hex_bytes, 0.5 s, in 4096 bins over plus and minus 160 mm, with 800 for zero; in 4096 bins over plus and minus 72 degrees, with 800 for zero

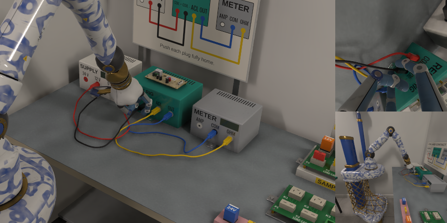R -44 824 1324, 28 88 40, 49 -48 72, 28, tips 0 27 107, 17 9 147, -17 9 147. Base. Camera 863, 3 53 85, 100 -6 0

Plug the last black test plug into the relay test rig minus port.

80980D7C17B480A7FDCE7800800800800800800800800800800800800
